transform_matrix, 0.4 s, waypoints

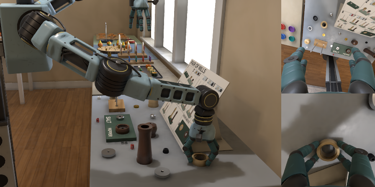R 541 -463 19, 0 0 -100, -75 67 0, 41, tips 19 -29 131, 19 29 131, -19 30 131, -19 -30 131. L 540 74 412, 0 0 -100, 0 -100 0, 112, tips 19 66 131, 19 -66 131, -19 -66 131, -19 66 131. Base. Camera -5 -1210 542, 38 87 -31, 92 -39 1
right matrix: -0.665 -0.746 -0.001 0.541 -0.746 0.665 0.004 -0.463 -0.002 0.003 -1.000 0.019; gripper: 0.041; thumb: 0.019 -0.029 0.131; index: 0.019 0.029 0.131; middle: -0.019 0.030 0.131; ring: -0.019 -0.030 0.131
left matrix: 1.000 0.000 -0.002 0.540 0.000 -1.000 0.002 0.074 -0.002 -0.002 -1.000 0.412; gripper: 0.112; thumb: 0.019 0.066 0.131; index: 0.019 -0.066 0.131; middle: -0.019 -0.066 0.131; ring: -0.019 0.066 0.131
base: 0.000 0.000 0.000

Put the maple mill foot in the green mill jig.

right matrix: -0.665 -0.746 -0.001 0.539 -0.746 0.665 0.003 -0.460 -0.002 0.003 -1.000 0.035; gripper: 0.027; thumb: 0.018 -0.017 0.128; index: 0.019 0.010 0.126; middle: -0.019 0.010 0.126; ring: -0.019 -0.010 0.126
left matrix: 1.000 0.000 -0.002 0.540 0.000 -1.000 0.001 0.075 -0.002 -0.001 -1.000 0.412
